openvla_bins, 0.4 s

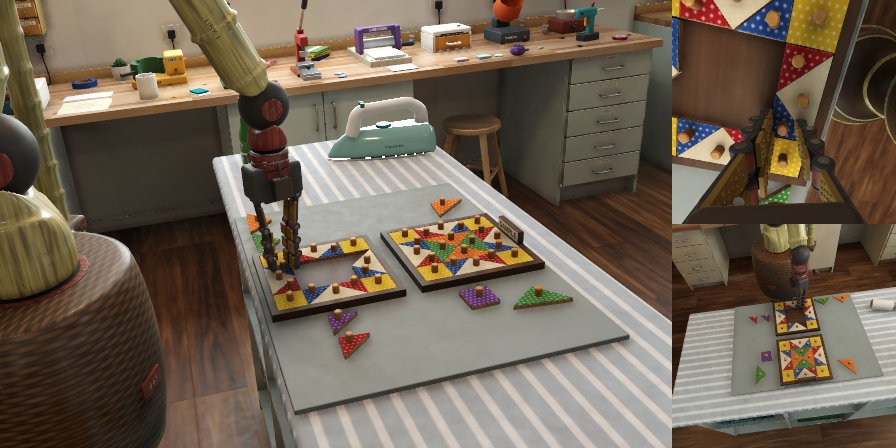R -97 60 1208, 7 91 42, -87 26 -42, 24. Base. Camera 597, -7 -91 -42

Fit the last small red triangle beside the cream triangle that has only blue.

128 119 123 128 128 128 46 128 128 128
